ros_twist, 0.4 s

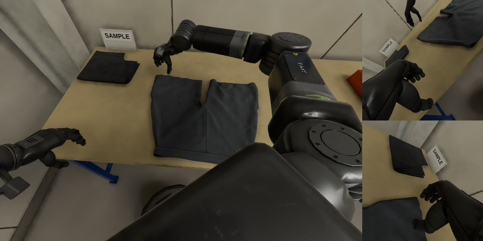R 606 -283 126, 7 2 -100, 97 24 7, 56, tips 15 12 124, 21 82 126, 4 83 125, -12 83 122, -28 85 109. L 375 154 140, 5 -6 -100, -61 79 -8, 56, tips 15 -12 124, 21 -83 125, 4 -82 125, -12 -83 121, -27 -85 109. Base. Head -32 56. Camera 67 -38 582, 45 -30 -84, -53 -85 2

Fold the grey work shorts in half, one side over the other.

right_twist: {linear: {x: 0.030, y: -0.002, z: -0.026}, angular: {x: -0.02, y: 0.02, z: 0.11}}
right_gripper: {position: 0.056}
right_thumb: {thumb_x: 0.000, thumb_y: 0.000, thumb_z: 0.000}
right_index: {index_x: 0.000, index_y: 0.000, index_z: 0.000}
right_middle: {middle_x: 0.000, middle_y: 0.000, middle_z: 0.000}
right_ring: {ring_x: 0.000, ring_y: 0.000, ring_z: 0.000}
right_little: {little_x: 0.000, little_y: 0.000, little_z: 0.000}
left_twist: {linear: {x: -0.041, y: -0.126, z: -0.030}, angular: {x: 0.00, y: -0.02, z: -0.59}}
left_gripper: {position: 0.056}
left_thumb: {thumb_x: 0.000, thumb_y: 0.000, thumb_z: 0.000}
left_index: {index_x: 0.000, index_y: 0.003, index_z: 0.000}
left_middle: {middle_x: 0.000, middle_y: 0.000, middle_z: 0.000}
left_ring: {ring_x: 0.000, ring_y: 0.000, ring_z: 0.000}
left_little: {little_x: 0.000, little_y: 0.000, little_z: 0.000}
cmd_vel: {linear: {x: 0.000, y: 0.000}, angular: {z: 0.000}}
head: {pan: 0.00, tilt: 0.00}
